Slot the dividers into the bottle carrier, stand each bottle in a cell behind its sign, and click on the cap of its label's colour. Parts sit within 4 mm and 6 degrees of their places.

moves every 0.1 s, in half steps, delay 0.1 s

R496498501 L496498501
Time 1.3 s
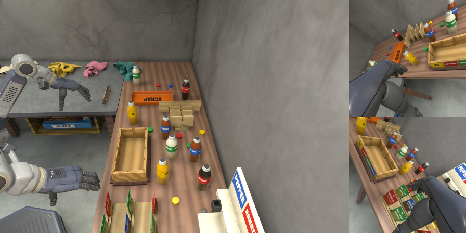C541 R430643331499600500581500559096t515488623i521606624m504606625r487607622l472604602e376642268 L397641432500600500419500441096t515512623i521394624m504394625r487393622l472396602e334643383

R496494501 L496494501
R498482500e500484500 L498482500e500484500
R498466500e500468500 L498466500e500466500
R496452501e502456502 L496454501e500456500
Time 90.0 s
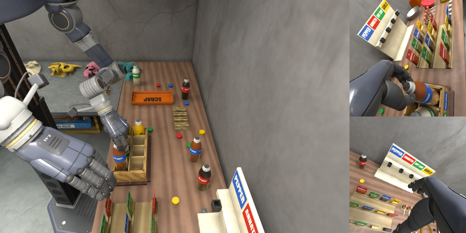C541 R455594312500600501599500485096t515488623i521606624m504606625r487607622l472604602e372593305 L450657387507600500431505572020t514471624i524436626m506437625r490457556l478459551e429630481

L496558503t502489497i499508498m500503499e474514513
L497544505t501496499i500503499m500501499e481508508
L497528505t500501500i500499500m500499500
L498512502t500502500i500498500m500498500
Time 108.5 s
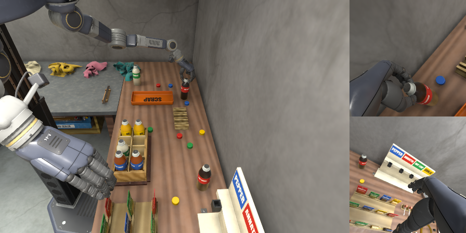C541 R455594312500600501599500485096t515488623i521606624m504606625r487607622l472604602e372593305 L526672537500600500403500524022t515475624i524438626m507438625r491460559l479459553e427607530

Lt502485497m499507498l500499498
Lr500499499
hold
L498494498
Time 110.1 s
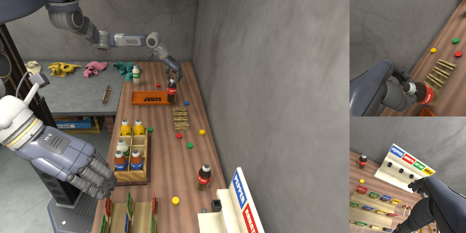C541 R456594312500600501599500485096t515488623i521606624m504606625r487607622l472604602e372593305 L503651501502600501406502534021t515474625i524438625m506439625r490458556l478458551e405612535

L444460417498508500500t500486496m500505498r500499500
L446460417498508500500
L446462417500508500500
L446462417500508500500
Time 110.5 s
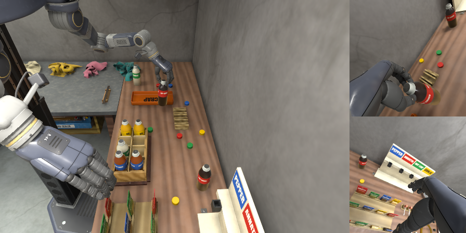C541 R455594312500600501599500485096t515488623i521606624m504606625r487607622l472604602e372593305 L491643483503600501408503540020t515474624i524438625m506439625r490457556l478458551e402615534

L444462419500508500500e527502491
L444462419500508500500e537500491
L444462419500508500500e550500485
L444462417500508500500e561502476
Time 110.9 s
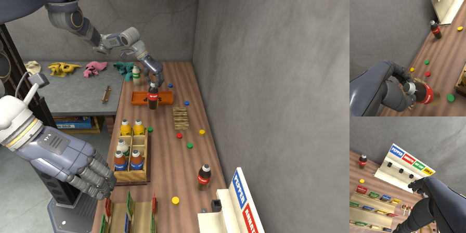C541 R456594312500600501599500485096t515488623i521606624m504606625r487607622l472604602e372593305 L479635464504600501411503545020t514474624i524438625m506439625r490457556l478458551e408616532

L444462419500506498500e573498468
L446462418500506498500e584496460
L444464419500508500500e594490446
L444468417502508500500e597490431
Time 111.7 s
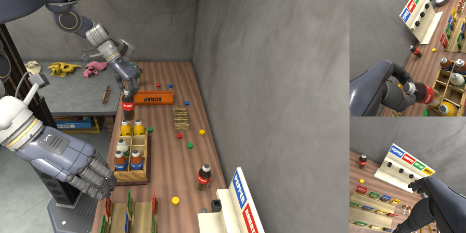C541 R456594312500600501599500485096t515488623i521606624m504606625r487607622l472604602e372593305 L455623428506600502416504554020t514474624i524438625m506439625r490457556l478458551e442613507

L471574465500506500500e477524498
L485572485500506500500e471518520
L493552497e478510522
L496530501
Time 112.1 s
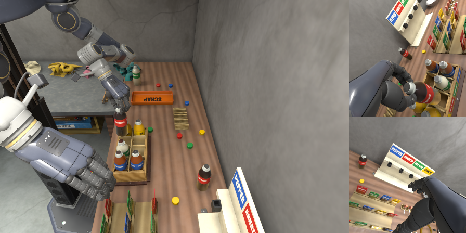C541 R455594312500600501599500485096t515488623i521606624m504606625r487607622l472604602e372593305 L449637418507600502419504559020t516474624i524438625m506439625r490457556l478458551e439617504

hold
hold
L498496502t500486496
hold
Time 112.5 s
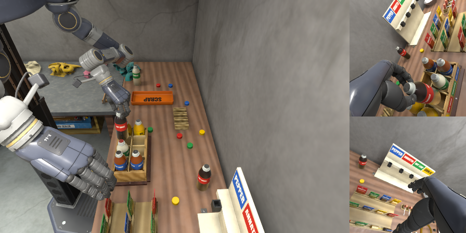C541 R456594312500600501599500485096t515488623i521606624m504606625r487607622l472604602e372593305 L448641418507600502419504559020t516474624i524438625m506439625r490457556l478458551e438618505

L497502505500502498500
L497512505501502496500
L498522502503500495500
L498530502
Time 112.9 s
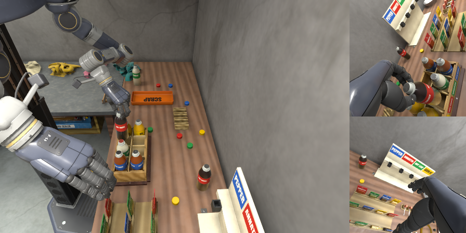C541 R455594312500600501599500485096t515488623i521606624m504606625r487607622l472604602e372593305 L448643418508600502420505560020t515474624i524438625m506439625r490457556l478458551e437618506

L496534503
L496536503
L496542503
L496552503
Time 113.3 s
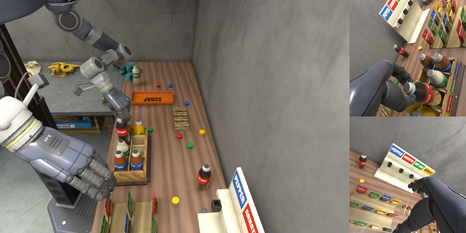C541 R455594312500600501599500485096t515488623i521606624m504606625r487607622l472604602e372593305 L448651418509600503420505560020t515474624i524438625m506439625r490457556l478458551e435619508

L496558503e494500511
L496560503e495500507
L496552503t501493499i499504499m500503499e495502505
L496536501t500499500i500500501m500501500e494502503
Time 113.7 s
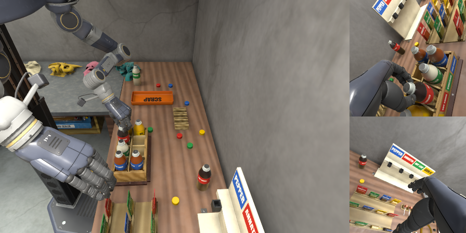C541 R455594312500600501599500485096t515488623i521606624m504606625r487607622l472604602e372593305 L448664418509599504420505560020t515474624i524438625m506439625r490457556l478458551e433619511

L498520502t500501500i500499500m500498500
L498508502t500502500i500498500m500497500
Lt500503499i500496499m500496499
Lt501507500i500491500m500490500r500501502l500501501
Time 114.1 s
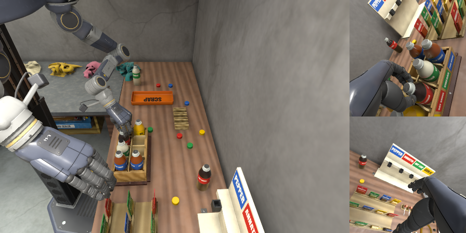C541 R455594312500600501599500485096t515488623i521606624m504606625r487607622l472604602e372593305 L448669418509599503420506559024t514476624i524436626m506437625r490457556l478458551e432620511

L498500502t501505500r500501504l501503503
Lt500501500l501502505
Lt500499500r500501506l500501503
L498490502l500500502
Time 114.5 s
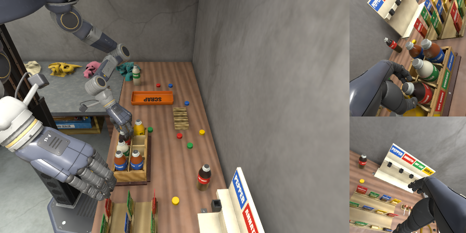C541 R456594312500600501599500485096t515488623i521606624m504606625r487607622l472604602e372593305 L448669418509600503420506560038t515481624i524427626m506427625r490458560l479461554e432620511

L498474502r500501504l500500502
L503456514r500500502
L512442534500504500500r500500502l501500502
L515452536e499476537
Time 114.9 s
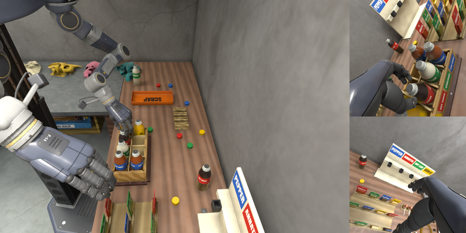C541 R455594312500600501599500485096t515488623i521606624m504606625r487607622l472604602e372593305 L448664419509600503420506560038t515480624i524427626m506427625r490460565l478461557e433619512

L508478519l500500502e466512516
L499494506e443540500
Ll500500501e437544491
L498500500e437542487
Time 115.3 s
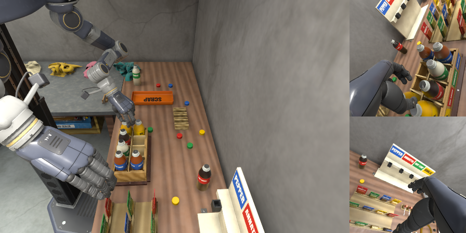C541 R456594312500600501599500485096t515488623i521606624m504606625r487607622l472604602e372593305 L450658423509600503421505561038t515480624i524427626m506427625r490460566l478461559e427620516

Le436538485
L507498517500502500500t500502500i500498500m500498500e450518503
L525492556500506500500e477474551
L539490588500508502500
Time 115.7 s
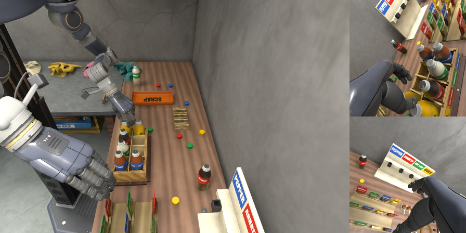C541 R455594312500600501599500485096t515488623i521606624m504606625r487607622l472604602e372593305 L451658424509600503421505561039t515480624i524426626m506427625r490460566l478461559e414627515

L545494601500508502500
L545498601500508502500
L545500599500508502500
L545502597498508502500
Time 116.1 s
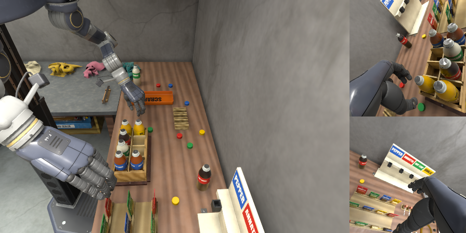C541 R456594312500600501599500485096t515488623i521606624m504606625r487607622l472604602e372593305 L461657445508600503425504566041t515482624i524425626m506425625r490460566l478461559e411611535

L543502598498508502500
L545502597500508502500
L545502597500508502500
L540502596498508502500e518384521
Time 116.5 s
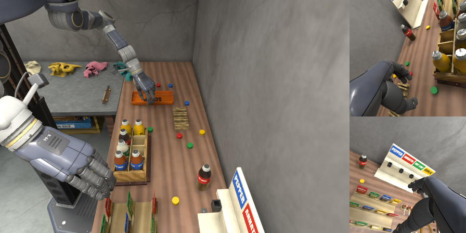C541 R455594312500600501599500485096t515488623i521606624m504606625r487607622l472604602e372593305 L471657466507600503430503571041t515482624i524425626m506425625r490460566l478461559e409588548

L534500593498506502500e502420512
L527500591500506502500e475476509
L516500595500508502500
L505500601498508500500
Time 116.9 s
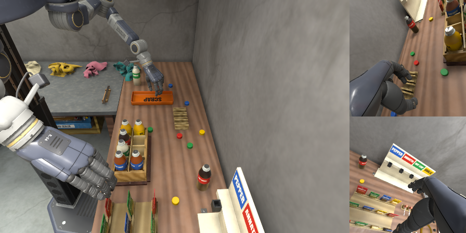C541 R456594312500600501599500485096t515488623i521606624m504606625r487607622l472604602e372593305 L480658487505600503433502574041t515482624i524425626m506425625r490460566l478461559e409571552

L491502603498510500500e438530503
L479502604500510502500e445520500
L468502602500510502500e447518498
L457502597500510502500e449512497
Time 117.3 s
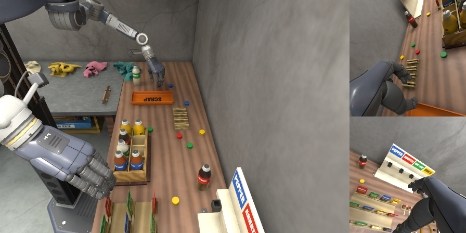C541 R455594312500600501599500485096t515488623i521606624m504606625r487607622l472604602e372593305 L479658510504600501438502578041t515482624i524425626m506425625r490460566l478461559e394578553

L449502595500508502500e450510495
L444502594500508502500e456508494
L442502592500510502500e464504494
L444502592500510502500e477504496
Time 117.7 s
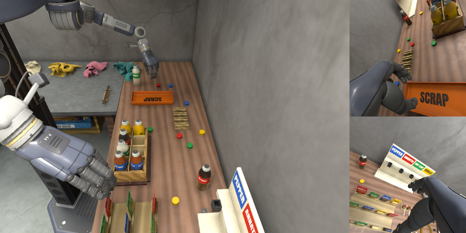C541 R456594312500600501599500485096t515488623i521606624m504606625r487607622l472604602e372593305 L468659531503600501443501582041t515482624i524425626m506425625r490460566l478461559e383580551

L444502592500508502500e483502497
L444502592500508502500e492498499
L444502592501508504500e500498500
L444504594501508504500e513500502
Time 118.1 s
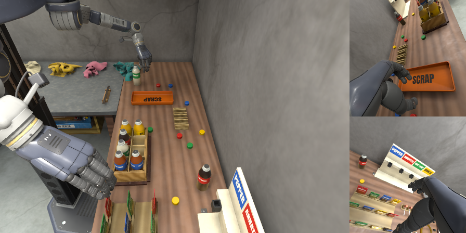C541 R456594312500600501599500485096t515488623i521606624m504606625r487607622l472604602e372593305 L456659552502600500449501586041t515482624i524425626m506425625r490460566l478461559e378581551

L447506589500508502500e521502502
L452508580500508502500e529506503
L462512560500506502500e529508503
L474514537500504502500
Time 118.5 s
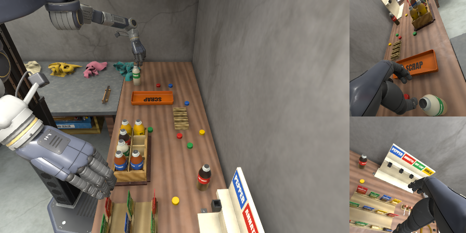C541 R455594312500600501599500485096t515488623i521606624m504606625r487607622l472604602e372593305 L445660571501600500454501589041t515482624i524425626m506425625r490460566l478461559e382582551

L487510517
L495502505
hold
hold
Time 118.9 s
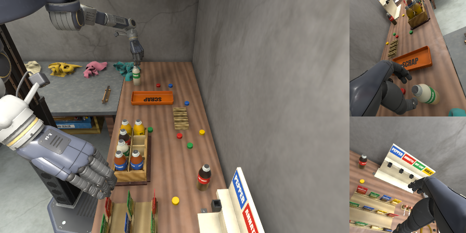C541 R456594312500600501599500485096t515488623i521606624m504606625r487607622l472604602e373593305 L442663576500600500456500590041t515482624i524425626m506425625r490460566l478461559e386583551

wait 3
L498500498
hold
hold
L498498498
hold
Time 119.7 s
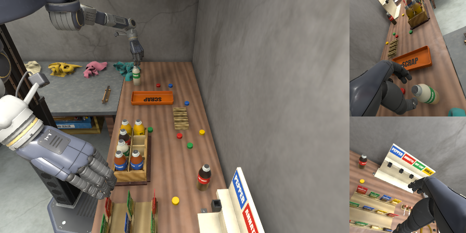C541 R456594312500600501599500485096t515488623i521606624m504606625r487607622l472604602e372593305 L442663576500600500456500590041t515482624i524425626m506425625r490460566l478461559e386583551

L498502500
L498512500
L498524498t500495500i500506500m500505500
L498534498
L498536498t500495500i500506500m500505500
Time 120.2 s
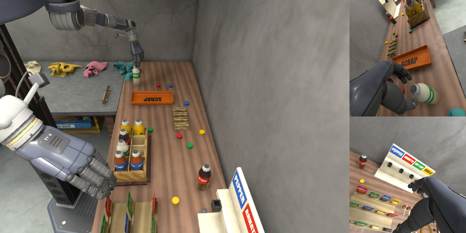C541 R456594312500600501599500485096t515488623i521606624m504606625r487607622l472604602e373593305 L442665576500600500456500590039t515481624i524427626m506426625r490460566l478461559e387585551

L498528500t500496500i500506500m500505500
L498516500t500497500i500506500m500505500
L498506498t500497500i500506500m500505500
Lt500496500i500501499m500505500
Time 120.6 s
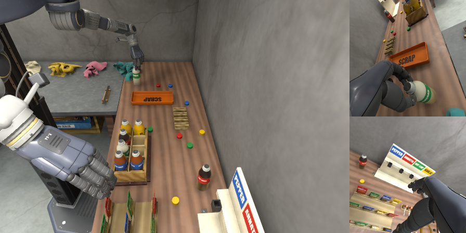C541 R456594312500600501599500485096t515488623i521606624m504606625r487607622l472604602e372593305 L442672576500600500456500590026t515475624i524434626m506433625r490460566l478461559e390589550

Lt500501500m500505500
Lt500499500i500502500m501500500
Lt501493499i499505500m500502499r500500499
Lt501487497i499507499m500504498r500500497l501500498
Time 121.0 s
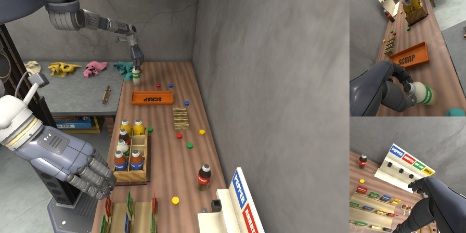C541 R455594312500600501599500485096t515488623i521606624m504606625r487607622l472604602e372593305 L441672576500600500456500590025t514476625i524436625m506438625r490460566l478461559e389589550

Lt502484496i499508497m500506497
Lm500506497r500500497l501499497
Lr500500497
Lr500500497l501500498
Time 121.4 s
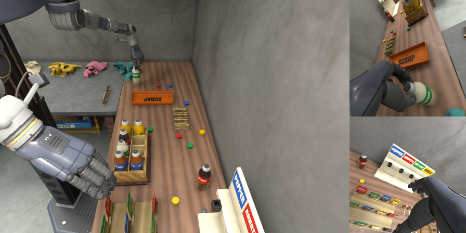C541 R456594312500600501599500485096t515488623i521606624m504606625r487607622l472604602e373593305 L441672576500600500456500590022t515474624i524438625m506437625r490460563l479461557e389589550

Lr500500497l500500498
Le499516494
Li498508498m500505499r500499497l500500498e498528490
L498502500e498530488
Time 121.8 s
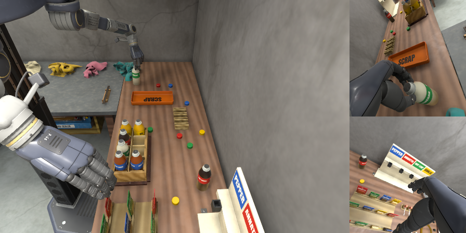C541 R456594312500600501599500485096t515488623i521606624m504606625r487607622l472604602e373593305 L442672576500600500456500590021t515474624i525437625m506438624r490460560l479460554e389590549

Lr500499498l500499498e500532488
Le501532486
Le503532485
Lr499499499l500499499e507530484
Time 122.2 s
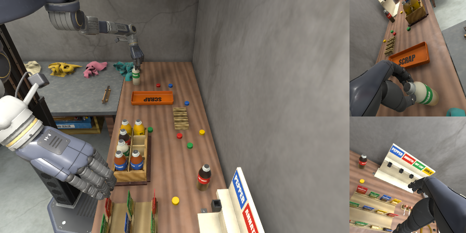C541 R455594312500600501599500485096t515488623i521606624m504606625r487607622l472604602e372593305 L442672576500600500456500590021t515474624i524437626m506438625r490459557l478459552e389597547

Le509528484
Le511528484
Le512528486
Le514526485
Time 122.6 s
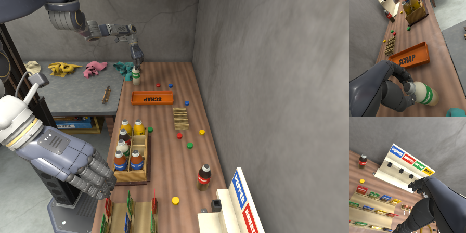C541 R456594312500600501599500485096t515488623i521606624m504606625r487607622l472604602e372593305 L442672576500600500456500590021t515474624i524437626m506438625r490458556l478458551e390603543

Le517524485
Le517522485
L499492496
L504478489
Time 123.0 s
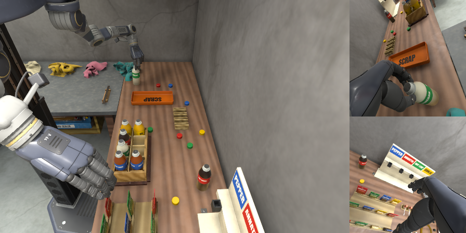C541 R456594312500600501599500485096t515488623i521606624m504606625r487607622l472604602e372593305 L442672576500600500455500590021t515474624i524437626m506438624r490458556l478458551e393608540

L518466468500498500500
L536458442
L548458422500496498500
L555464414500494498500
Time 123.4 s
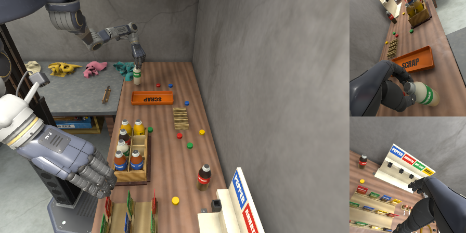C541 R456593313500600500599500485096t515488623i521606624m504606625r487607622l472604602e372593305 L446666569500600500455500589020t515473624i524437626m506439625r490458556l478458551e390613537

L557468412i498509497r500499499
L557470412500496498500
L557472412500496498500
L557472412500496498500
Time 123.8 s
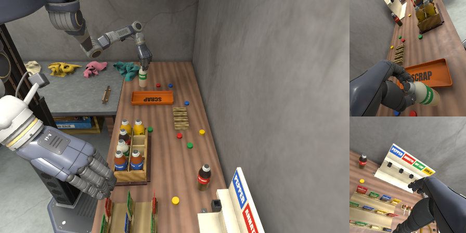C541 R456594312500600501599500485096t515488623i521606624m504606625r487607622l472604602e372593305 L459659550501600500452500587020t515473624i524437626m506439625r490457556l478458551e391621529

L557472412500494498500
L557472412e518508488
L557470412500496498500e522502496
L555470412500496498500
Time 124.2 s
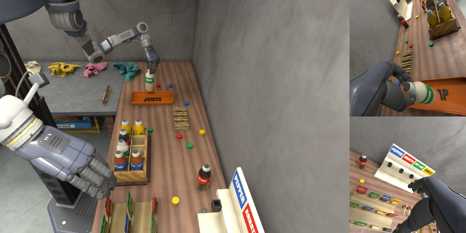C541 R456594312500600501599500485096t515488623i521606624m504606625r487607622l472604602e372593305 L472653531502600501449500586020t515473624i524437626m506439625r490457556l478458551e395624524

L553472411498496498500
L550472409498494498500
L544470406500494498500
L533468404500496498500
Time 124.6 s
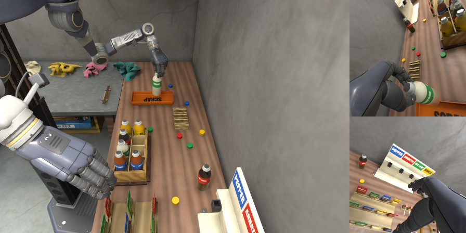C541 R456594312500600501599500485096t515488623i521606624m504606625r487607622l472604602e372593305 L484647511502600500446501584020t515473624i524437626m506439625r490457556l478458551e402625522

L520468401500496498500e526502489
L510470399500496498500e525508479
L497470397500496498500
L489470396500494498500
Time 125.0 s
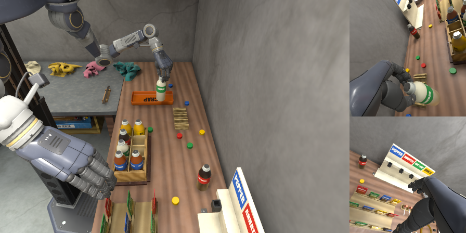C541 R456594312500600501599500485096t515488623i521606624m504606625r487607622l472604602e372593305 L490641489503600501443501582020t515473624i523437626m506439625r490457556l478458551e409626519

L479470398
L469470400498496498500
L465472401498494498500
L465472401e527500483
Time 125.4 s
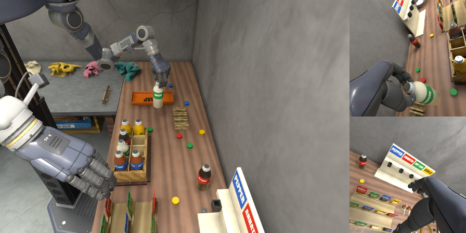C541 R456594312500600501599500485096t515488623i521606624m504606625r487607622l472604602e372593305 L486635466504600501440502580020t515473624i523437626m506439625r490457556l478458551e413628513

L466472403500496498500e538492485
L466472403500496498500e547490481
L465472401498496500500t501487497i499509497m499503499e556488473
L465472401498494500500e565482466
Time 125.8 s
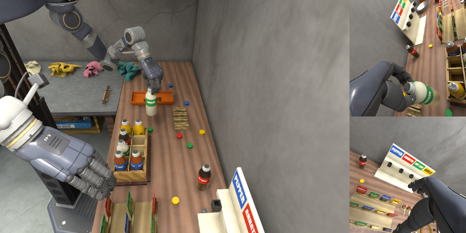C541 R455594312500600501599500485096t515488623i521606624m504606625r487607622l472604602e372593305 L478629444506600501438503578020t515473624i523437626m506439625r490457556l478458551e421627508

L465474401500494498500e568478459
L465480401500496498500e566478449
L466498403498496498500e550484442
L466518407498496498500e530496442
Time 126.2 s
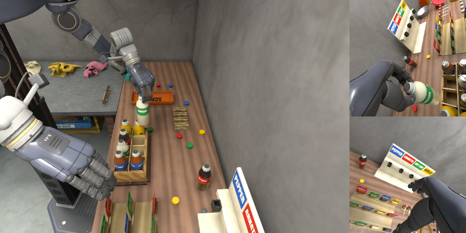C541 R456594312500600501599500485096t515488623i521606624m504606625r487607622l472604602e372593305 L471624421506600501435503576020t514473624i524437625m506439625r490457556l478458551e435623499

L472546426498496500500e500510457
L479570451498496500500e472524479
L487568476500496498500e463528497
L493550493e468522504
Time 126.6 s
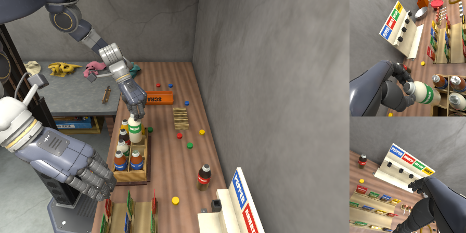C541 R456594312500600501599500485096t515488623i521606624m504606625r487607622l472604602e372593305 L466634404506600501432504574020t514473624i524437625m506439625r490457556l478458551e436625490

L498528500e481512506
Le493504503
hold
hold
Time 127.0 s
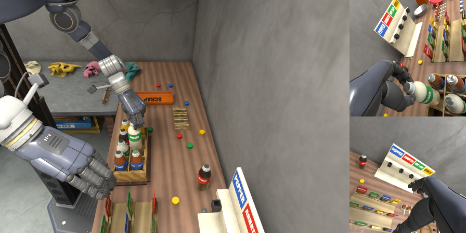C541 R455594312500600501599500485096t515488623i521606624m504606625r487607622l472604602e372593305 L465641403507600501432504573020t513473624i524437625m505439625r490457556l478458551e431628490

hold
Lt504487497i498510497
L497496505
L497496507
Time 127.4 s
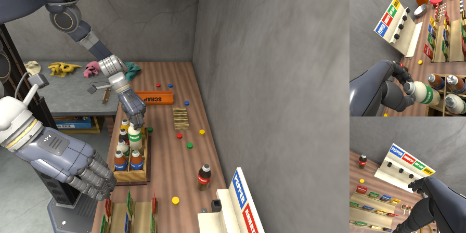C541 R455594312500600501599500485096t515488623i521606624m504606625r487607622l472604602e372593305 L465641402507600501432504573020t514473624i524437625m505439625r490457556l478458551e431628490

hold
hold
L500510502498500500500
L501522504
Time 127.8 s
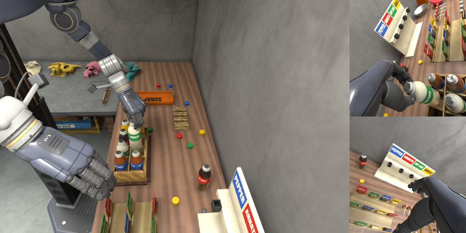C541 R455594312500600501599500485096t515488623i521606624m504606625r487607622l472604602e372593305 L465641403507600501432504573020t515473624i524437626m505439625r490457556l478458551e431628490

L499530504498500498500
L496532503
L498534502t501487497m500502500
L498536502e481510506
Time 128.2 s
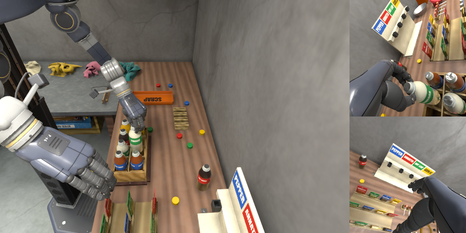C541 R455594312500600501599500485096t515488623i521606624m504606625r487607622l472604602e372593305 L465648403507600499432506573020t515473624i524437626m505439625r490457556l478458551e425631492

L496546503e475512507
L496556503e464514505
L496562503e460514503
L494560503t502491498i499508498m500502499e466512502
